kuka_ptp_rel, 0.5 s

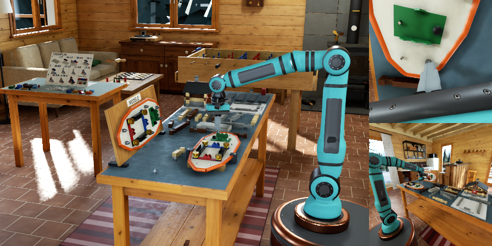R joints 23 -5 114 0 71 66, 551 -211 74, 0 0 -100, 100 1 0, 0. Base. Camera 965 1904 735, -11 -95 -28, -99 12 0

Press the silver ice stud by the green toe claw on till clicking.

PTP_REL {A1 -0.01, A2 0.51, A3 1.24, A4 -0.02, A5 -1.70, A6 0.01}
